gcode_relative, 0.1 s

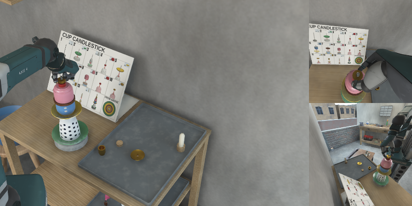R 198 466 320, -40 30 -87, 86 46 -24, 16, tips 13 25 124, 15 70 125, 6 44 69. Base. Camera 422 -650 1121, 8 76 -64, 100 -9 3

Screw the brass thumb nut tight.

G91 G1 X-0.7 Y1.1 Z0.0 A-4.5 B-3.2 C9.3 S22.7
M100 (index) 0.4 1.3 0.1
